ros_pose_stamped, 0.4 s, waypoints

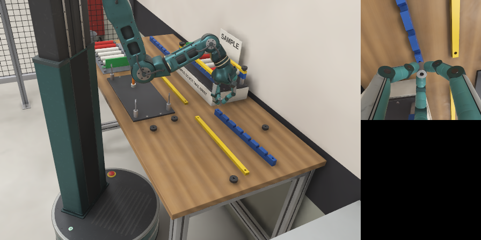R 455 180 80, 1 0 -100, -100 -6 -1, 12, tips 0 -12 152, 13 7 152, -13 8 152. Base. Camera 623 -951 756, -23 79 -57, 94 32 7
pose: {position: {x: 0.4552, y: 0.1799, z: 0.0803}, orientation: {x: -0.728, y: 0.685, z: -0.004, w: 0.003}}
gripper: {position: 0.0120}
thumb: {thumb_x: 0.0000, thumb_y: -0.0124, thumb_z: 0.1520}
index: {index_x: 0.0130, index_y: 0.0075, index_z: 0.1519}
middle: {middle_x: -0.0134, middle_y: 0.0077, middle_z: 0.1517}
base: {forward: 0.0000, left: 0.0000, turn_left: 0.000}

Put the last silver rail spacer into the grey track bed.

pose: {position: {x: 0.3045, y: 0.2448, z: 0.0976}, orientation: {x: -0.820, y: 0.572, z: -0.002, w: -0.002}}
gripper: {position: 0.0000}
thumb: {thumb_x: 0.0000, thumb_y: -0.0005, thumb_z: 0.1460}
index: {index_x: -0.0019, index_y: -0.0014, index_z: 0.1430}
middle: {middle_x: 0.0013, middle_y: -0.0011, middle_z: 0.1430}
